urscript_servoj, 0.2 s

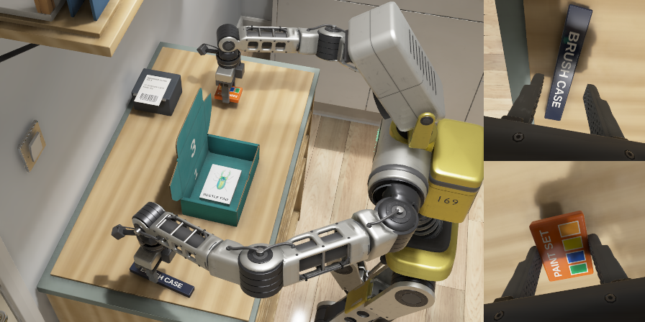R joints 70 38 -61 63 68 -96 19, 560 -311 57, 1 0 -100, 2 -100 0, 54. L joints 97 43 -111 67 101 -77 13, 549 319 70, 0 -1 -100, -17 -99 1, 48. Torso joints 415. Base. Camera 146 1031 1452, 17 -61 -78, -96 -27 0
servoj([1.2135, 0.6628, -1.0695, 1.1061, 1.1910, -1.6771, 0.3304]) # right
rq_move(129) # right
servoj([1.6869, 0.7449, -1.9289, 1.1748, 1.7657, -1.3434, 0.2195]) # left
rq_move(144) # left
set_torso([0.415])
set_base([0.000, 0.000, 0.0000])

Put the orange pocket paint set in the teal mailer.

servoj([1.2534, 0.6656, -1.0558, 1.1165, 1.2015, -1.7309, 0.3348]) # right
rq_move(142) # right
servoj([1.6871, 0.7460, -1.9289, 1.1761, 1.7661, -1.3437, 0.2197]) # left
